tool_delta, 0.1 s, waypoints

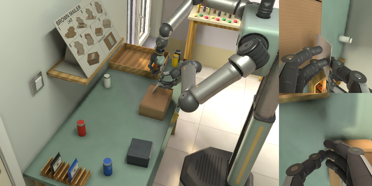R 142 1069 1534, -13 99 4, 93 14 -33, 0, tips 0 -7 144, 23 6 146, 0 7 147, -23 6 146. L 183 1037 1387, -71 66 25, -62 -75 22, 0, tips 0 12 146, 23 -15 147, 0 -1 143, -23 -15 146. Base. Camera 2023, 3 63 77, 100 -4 0

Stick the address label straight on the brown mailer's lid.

R501500501500500500500t500503498i500500500m500496499r500500500 L504489505487500500500t500495498i500500500m500507496r500500500 B500500500
